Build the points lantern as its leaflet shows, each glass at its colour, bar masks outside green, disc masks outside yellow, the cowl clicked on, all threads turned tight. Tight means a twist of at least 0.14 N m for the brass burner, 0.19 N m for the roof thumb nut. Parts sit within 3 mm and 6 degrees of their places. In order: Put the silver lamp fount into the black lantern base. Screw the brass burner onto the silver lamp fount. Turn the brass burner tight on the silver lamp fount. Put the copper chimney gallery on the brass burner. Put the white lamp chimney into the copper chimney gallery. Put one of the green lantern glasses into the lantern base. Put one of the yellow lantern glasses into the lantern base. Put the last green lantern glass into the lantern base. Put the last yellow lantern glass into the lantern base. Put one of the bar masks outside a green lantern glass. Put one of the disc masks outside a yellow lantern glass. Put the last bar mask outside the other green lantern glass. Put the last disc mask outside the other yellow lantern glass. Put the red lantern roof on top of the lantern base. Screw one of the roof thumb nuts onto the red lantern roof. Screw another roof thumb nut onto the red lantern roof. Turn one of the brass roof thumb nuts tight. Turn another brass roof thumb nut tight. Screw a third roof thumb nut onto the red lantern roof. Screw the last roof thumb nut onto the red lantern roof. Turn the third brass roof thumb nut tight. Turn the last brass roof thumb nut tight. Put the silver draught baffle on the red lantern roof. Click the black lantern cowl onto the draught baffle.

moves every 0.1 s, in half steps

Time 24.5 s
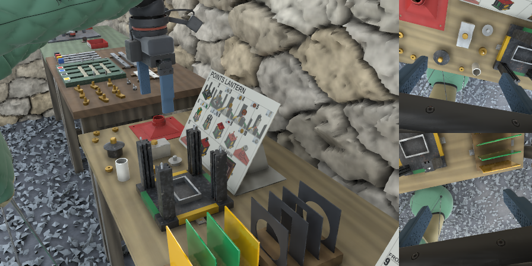C525 R476563424500600500546500411110e386525336 L454576550500600500546500411110e375537648

R497496500 L497498500
R497498500
hold
hold
Re511494502 Le508500497
L496498502
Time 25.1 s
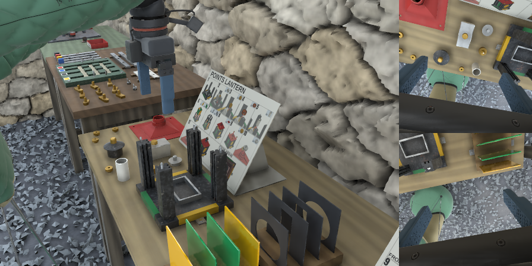C525 R476563424500600500546500411110e386525336 L454576550500600500546500411110e376537648

Re513490501 Le508496499
Re514492499 Le511498499
Re514488499 Le511494499
Re514490499 Le511496499
Re514488499 Le510494498
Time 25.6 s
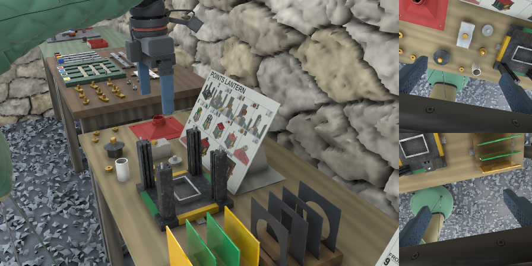C525 R476563424500600500546500411110e387522335 L454576550500600500546500411110e376535649

Re514488499 Le510492498
Re514486499 Le511490499
R496498502e515484498 Le511490499
Re517482499 Le513490501
Re517482499 Le513490501
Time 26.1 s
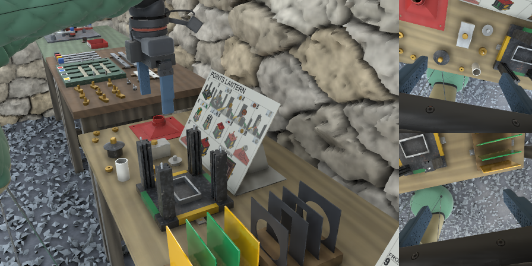C525 R475563425500600500546500411110e388518333 L454576550500600500546500411110e377531650

Re517480499 Le511488499
Re517480499 Le511486499
Re518480497 L497498500e511484499
Re518478497 Le513484501
Re518476497 Le513484501
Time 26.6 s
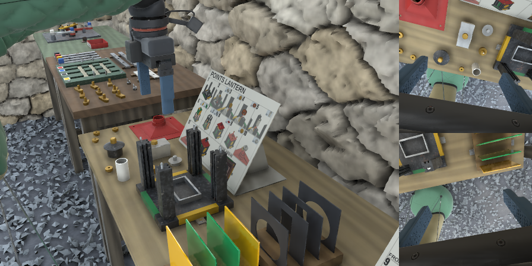C525 R476563424500600500546500411110e389512332 L454576550500600500546500411110e378526651

Re517476499 Le513486501
Re518476500 Le511486499
Re520478499 Le513486498
Re520476499 Le513484498
Re520476499 Le513484498
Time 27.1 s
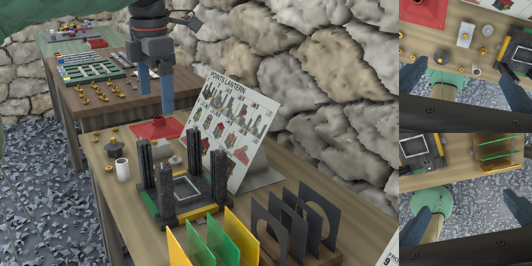C525 R476563425500600500546500411110e390504331 L454576550500600500546500411110e379520652

Re520476499 Le513484498
Re521478500 Le513486498
Re521478500 Le513486498
Re521476500 Le513484498
Re521476500 Le513484498
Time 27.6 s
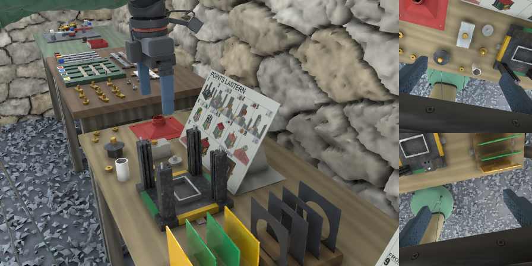C525 R476563425500600500546500411110e392496330 L454576550500600500546500411110e380515653

Re521476500 Le513484498
Re523478501 Le513484498
Re523480501 Le511486496
Re523484501 Le511488496
Re524486500 Le511488496
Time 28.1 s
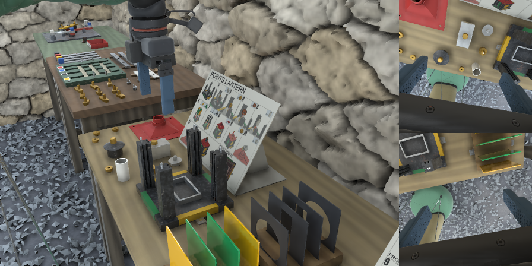C525 R476563424500600500546500411110e393487330 L454576550500600500546500411110e382509653

Re524482500 Le512486495
Re524480500 Le512484495
Re526482501 Le512486495
Re526484501 Le512486495
Re526484501 Le512486495
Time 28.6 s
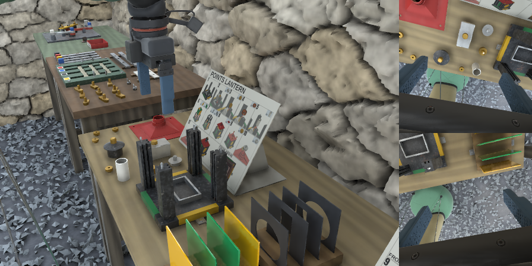C525 R476563425500600500546500411110e396479330 L454576550500600500546500411110e383504653

Re526486501 Le512486495
Re526488501 Le511486494
Re524490500 Le511488494
Re524494500 Le511490494
Re524494500 Le511488494
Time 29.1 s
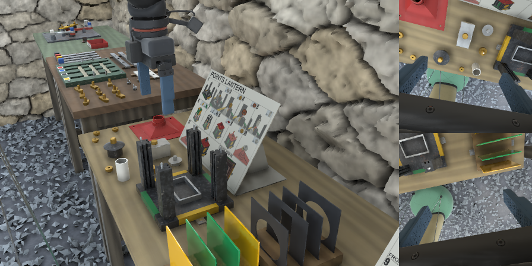C525 R476564425500600500546500411110e399472330 L454576550500600500546500411110e384499653

Re524494500 L496496502e511488494
Re524496500 Le511490494
Re524498500 Le511490494
Re524498500 Le512488492
Re524498500 Le512488492
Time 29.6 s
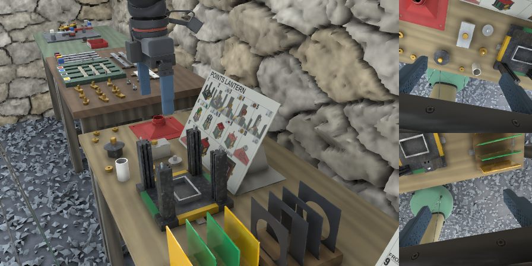C525 R476563425500600500546500411110e402466330 L454576550500600500546500411110e385494653

Re524498500 L497496500e512488492
Re524500500 Le511488491
Re521506500 Le509492492
Re518510500 Le509496492
R497494500e517510499 Le509498492
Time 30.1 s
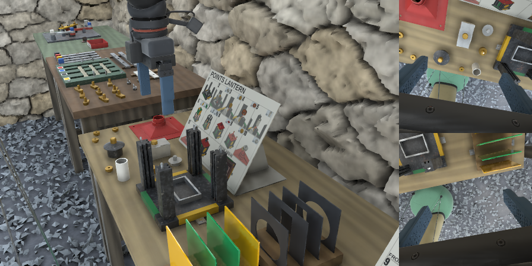C525 R476564425500600500546500411110e405461330 L454576550500600500546500411110e386491653

Re517510499 Le509496492
Re517512499 Le509498492
R494496500
Re514518499 Le508500494
hold
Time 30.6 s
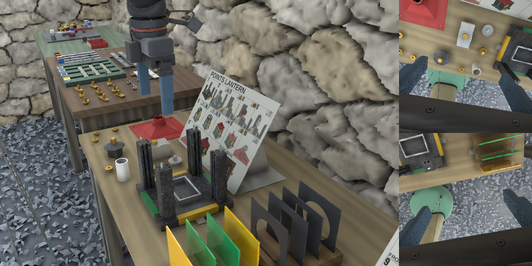C525 R475563424500600500546500411110e406459330 L454576550500600500546500411110e386489652

hold
R497496500
hold
hold
hold
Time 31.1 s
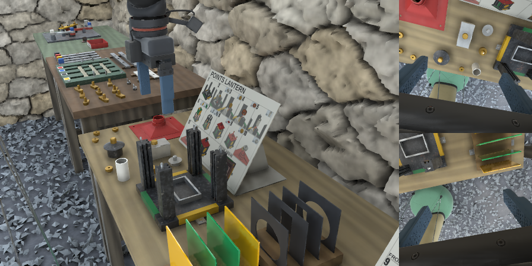C525 R476563424500600500546500411110e406459330 L454576550500600500546500411110e386489652

L496516502500500500466
L496538502
L497568500
L497590500e516554482
L496606499e516564479
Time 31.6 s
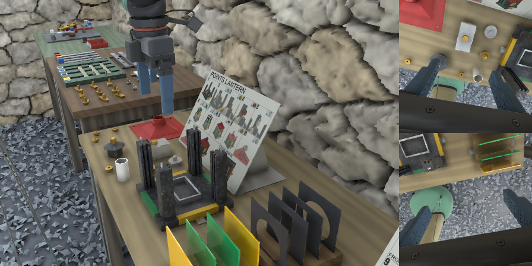C525 R476563424500600500546500411110e406459330 L454592550499600500546500411076e388496651

L499604502e514566478
L496608502e511570478
L496606502e510566479
L494604500
L497602500
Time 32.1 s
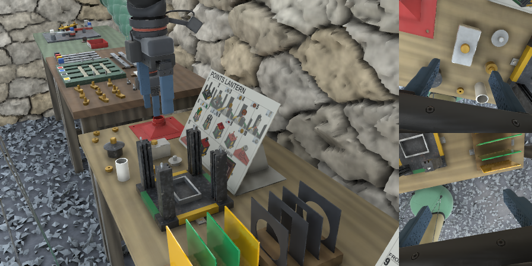C525 R476563424500600500546500411110e406459330 L454622550499600500546500411076e390513647

L497602500
L493598499500502497500
L490574499500504497500
L490546499
L494520500500502500500
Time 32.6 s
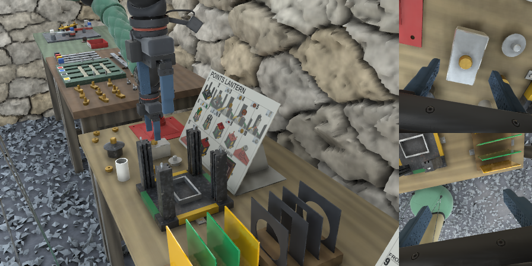C525 R476563424500600500546500411110e406459330 L453642550500600500544500410076e389527642

L494504500
hold
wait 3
L496496502
L496494502
hold
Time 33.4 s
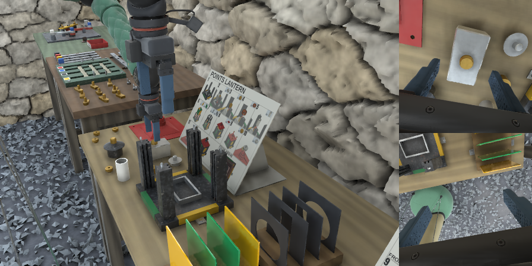C525 R476563424500600500546500411110e406459330 L452642550500600500544500410076e389527642

hold
hold
L497514500
L500530500
L500542500
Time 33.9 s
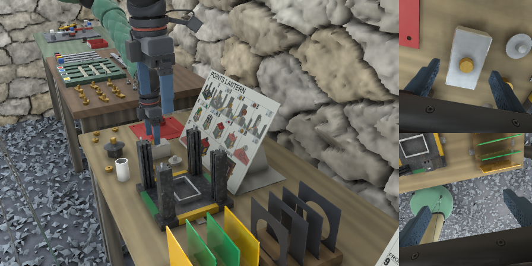C525 R476563424500600500546500411110e406459330 L453647550500600500544500410076e389529641

L500542500
L496542499
L497536500
L499522502
L497510500
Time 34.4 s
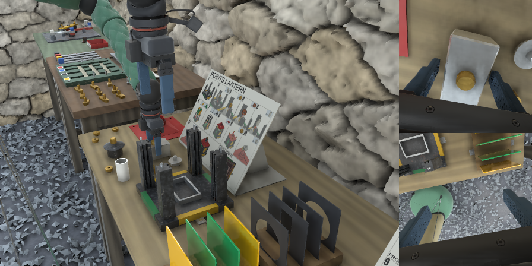C525 R476563424500600500546500411110e406459330 L453656549500600500544500410076e389536638

hold
hold
L497498503500500500460
L497498503500500500460
L497498500498500499460
L497496500498500499460
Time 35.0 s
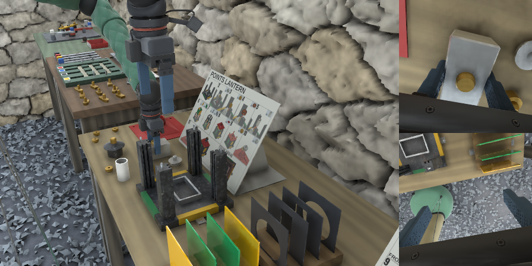C525 R476563424500600500546500411110e406459330 L453656550500600500544500410055e389536638

L497494500501500498490
L500478497501498498490
L504460490500494500490
L510442477500484500500e518478489
L513432461500472500500e526478480
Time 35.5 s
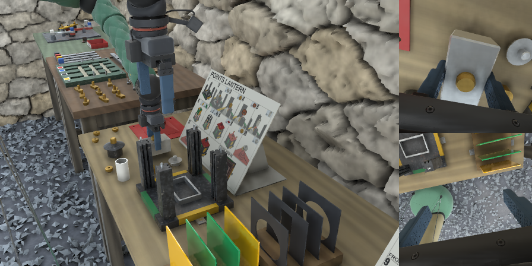C525 R476563424500600500546500411110e406459330 L453651548500600500547500412055e390533638

L519438451500466500500
L519458448500466500500
L521470446500466500500
L519476448500464500500
L519480448498464499500
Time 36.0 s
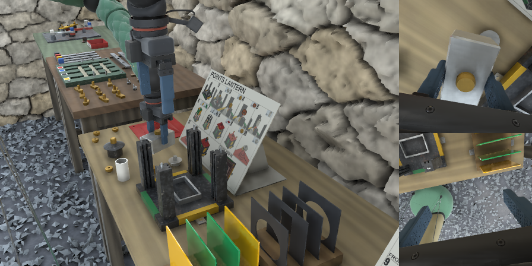C525 R476563424500600500546500411110e406459330 L459640535500600500572500430055e397532630

L519482448498462499500
L521482446500462500500
L519484448501464498500
L519486445501466498500
L521486446500464500500
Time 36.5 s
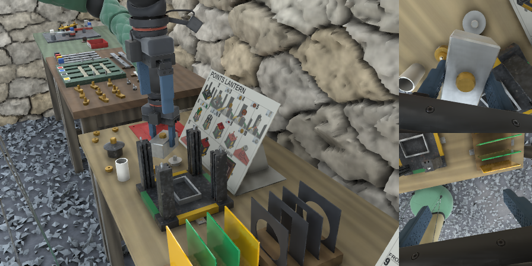C525 R476563424500600500546500411110e406459330 L465636519500600501592500461055e402536619

L521486446498464499500
L521488446498464499500
L521490446500464500500
L521492446500462500500
L519494445501464498500
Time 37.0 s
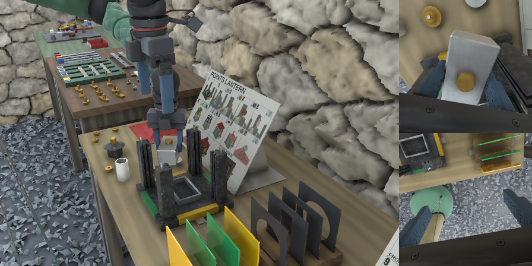C525 R476563424500600500546500411110e406459330 L471634506499600500600501491055e407540607

L519498448501464498500
L519504448500464497500
L521508446498464499500
L519510448498464499500
L519512448500464500500
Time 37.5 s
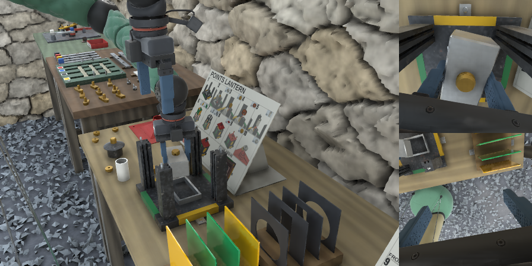C525 R476563424500600500546500411110e406459330 L478636490500600500596500528055e410545592

L516514458501470498500
L512512465501476498500
L506504481498486499500
hold
L497496503
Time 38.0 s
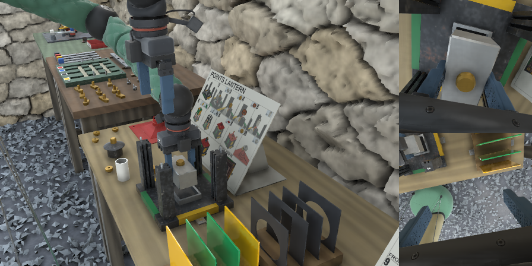C525 R476563424500600500546500411110e406459330 L481639482500600500589500545055e411549583

hold
L497498500
L498512499
L498526499
L497530500
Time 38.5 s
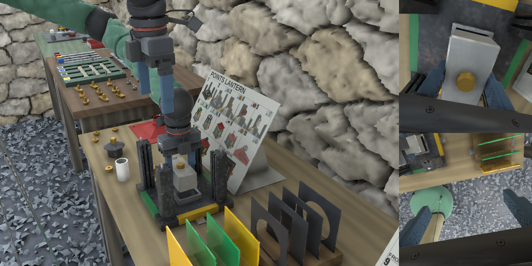C525 R476563424500600500546500411110e406459330 L481643482500600500590500544055e411550582

L499526502
L497524503
L496520502
L496516502
L497514500
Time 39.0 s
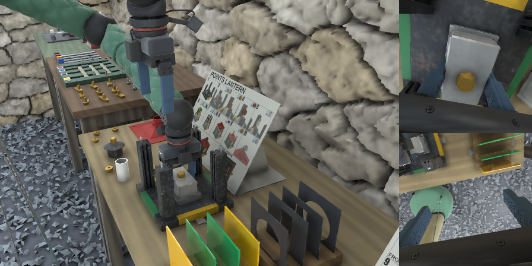C525 R476563424500600500546500411110e406459330 L481649482500600500590500544055e409553580

hold
hold
hold
L499500502500500500513
hold
hold
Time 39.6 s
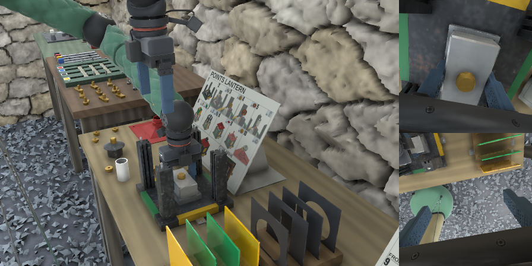C525 R475563424500600500546500411110e406459330 L481650482500600500590500544055e409554579

hold
L497484500
L496464502
L495436503501498498500
L492408509501496498500
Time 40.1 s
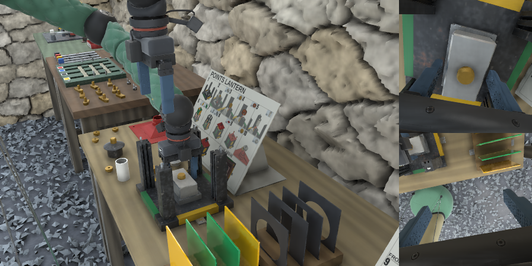C525 R476563424500600500546500411110e406459330 L481644482500600500589500545068e410551582

L484394518500490500490
L476390530499484502500
L467398540500478503500
L461404548502472501500
L455420554500468500500
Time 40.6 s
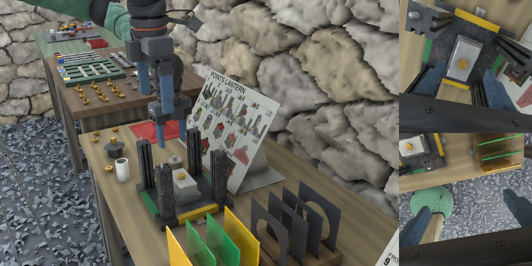C525 R476563425500600500546500411110e406459330 L474617491500600500581500559058e411539599

L452446561500464500500
L448472566502462501500
L445494569502460501500
L448524566499462502500
L454556558499466502500
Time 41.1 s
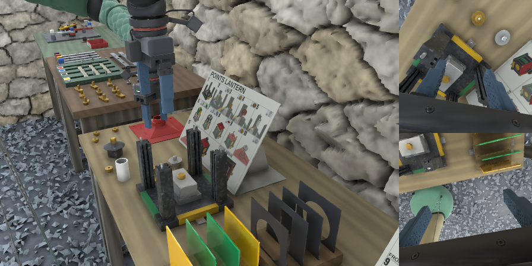C525 R475563424500600500546500411110e406459330 L462612508500600500556500583058e401540618

L461580548502472501500
L466598539502476501500
L473602534500480500500
L476600530500484500500
L476588527501486498500
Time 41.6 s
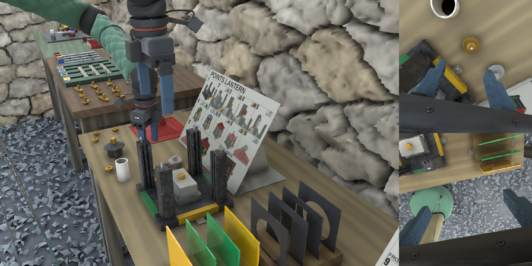C525 R476563424500600500546500411110e406459330 L454638518499600500537500593058e390554624

L483562520501490498500
L489534512498494499500
L493514505
hold
hold
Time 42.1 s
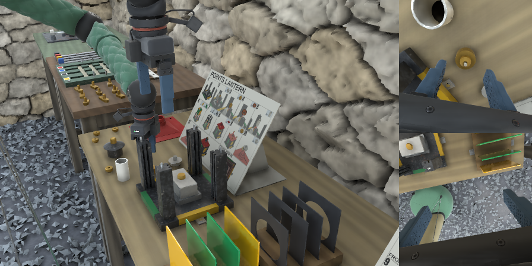C525 R475563425500600500546500411110e406459330 L452647521500600500532500595058e386559625

hold
L500512500
L500528500
L497540500
L497542500
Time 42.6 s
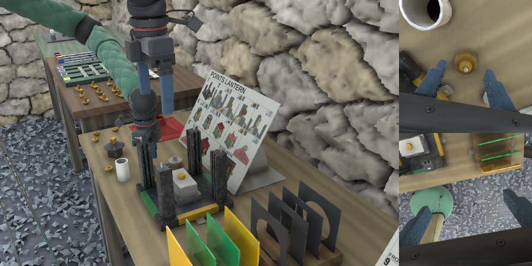C525 R476563424500600500546500411110e406459330 L452654521500600500532500595058e386561623

L497540500
L497532500
L497520500
L497508500
L499502502
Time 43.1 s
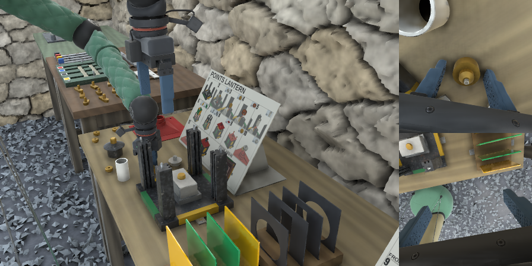C525 R476563424500600500546500411110e406459330 L452661521500600500532500595058e385565621

hold
hold
L497496503500500500460
L497496503500500500460
L497496500500500500460
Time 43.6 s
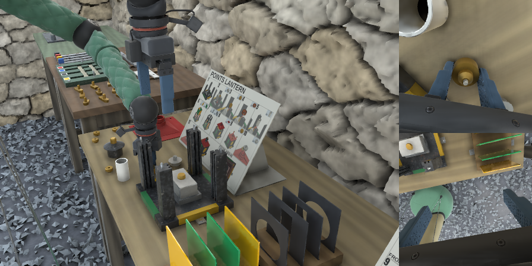C525 R476563424500600500546500411110e406459330 L452661521500600500532500595037e385565621

L497498500500500500463
L497494500
L500478500501498498500
L501456496
L506428490500494500500
L511408481500488500500
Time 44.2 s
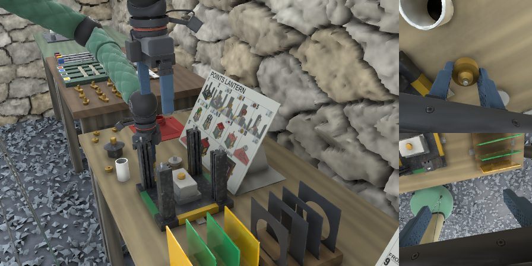C525 R476563424500600500546500411110e406459330 L453653520500600500530500595037e386562622

L523402467500480500500
L531412455500474500500
L539432446500468500500
L543454439500466500500
L545476436500464500500
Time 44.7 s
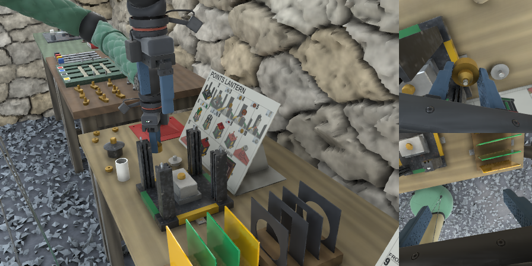C525 R476563424500600500546500411110e406459330 L462633508500600500506500600037e394558613

L547488437500462500500
L546494439500462500500
L543496439500464497500
L544496438500462497500
L546496439501464498500
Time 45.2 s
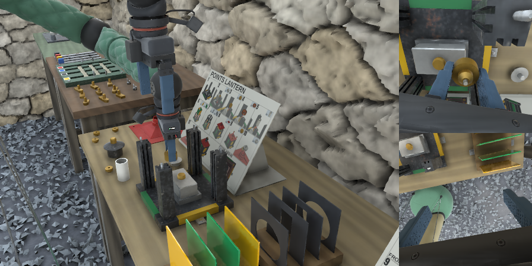C525 R476563424500600500546500411110e406459330 L474632491499600500471500596037e401561593

L536496449500470500500
L524496463498478499500
L512498484500488497500
L502496494
hold
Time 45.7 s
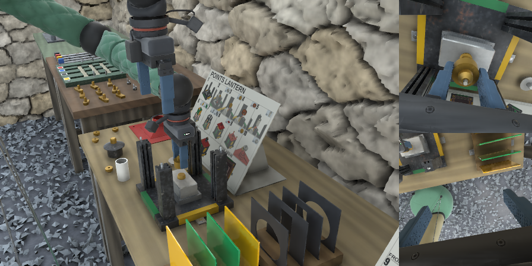C525 R476563424500600500546500411110e406459330 L481632482500600500455500589037e404562583

hold
L496512502
L496526502
L496530502
L499526502
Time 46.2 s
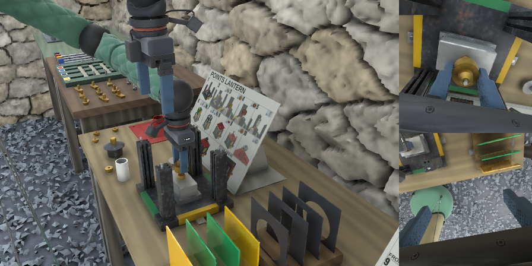C525 R476563424500600500546500411110e406459330 L481637482500600500456500590037e403563582

L499522502
L499516502
L497508500
hold
hold
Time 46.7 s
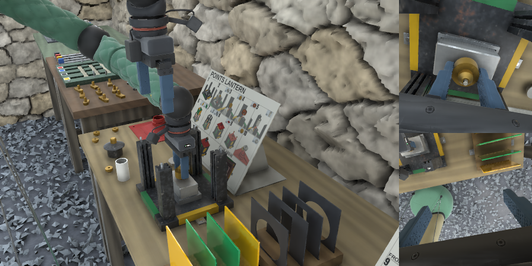C525 R475563424500600500546500411110e406459330 L481641482500600500456500590037e402565581

hold
L496500502502516501500
L496502502502538501500
L496502502502570501500
L496502502502596501500
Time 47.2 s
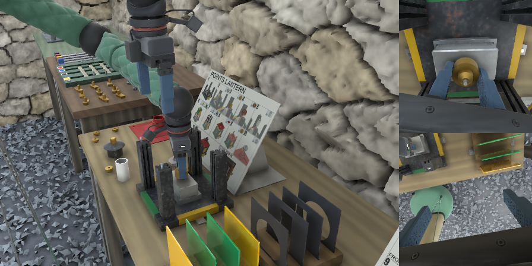C525 R475563424500600500546500411110e406459330 L481641482500600500481500598037e404562581

L496502502502610501500
L496502502502610501500
L496502502502612501500
L496502502500612500500
L496500502500614500500
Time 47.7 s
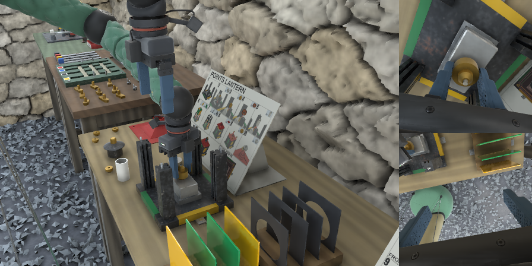C525 R476563424500600500546500411110e406459330 L481641482500600500579500561037e410552582

L496500502500614500500
L497500503500612500500
L497500503500612500500
L497500503501612498500
L497500503500612500500
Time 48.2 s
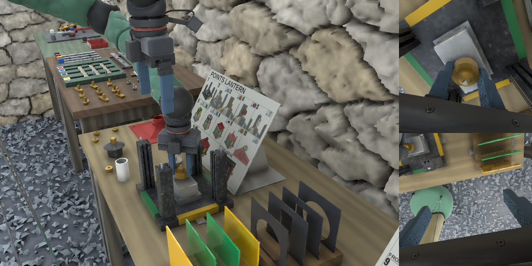C525 R475563424500600500546500411110e406459330 L481641482500600500593500464037e414543582

L496500502500612500500e509488481
L496500502501612498500
L499500502500612500500
L497500500500614500500
L497500500500614500500
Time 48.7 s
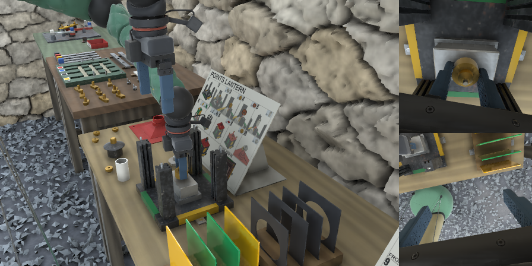C525 R475563424500600500546500411110e407459330 L481641482500600500519500402037e416538581

L497500500500612500500
L497500503500614500500
L497500503500608500500
L497500500500578500500
L497498500500546500500
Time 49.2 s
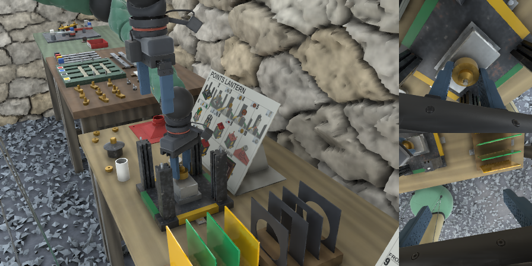C525 R476563424500600500546500411110e406459330 L481641482500600500438500422037e418533580

L497498500500520500500
hold
hold
L496500502500500500512
hold
hold
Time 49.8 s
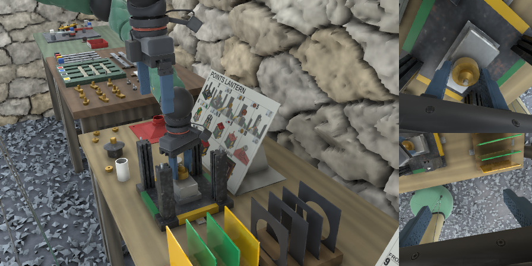C525 R476563424500600500546500411110e406459330 L481641483500600500434500425049e418532580

L497496500
L497494500500494500500
L497496500498454499500
L497496500498412499500
L499496502500394500500
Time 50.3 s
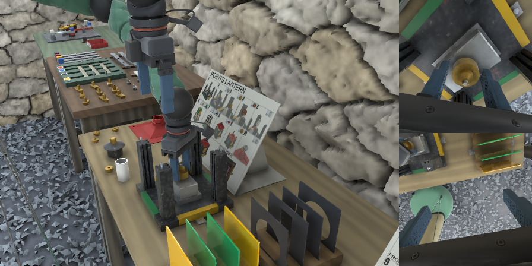C525 R476563424500600500546500411110e406459330 L481641482500600500453500412049e418534580

L496498502500390500500
L496498502500388500500
L499496502500388500500e489534488
L499496502500388500500
L497498500500386500500
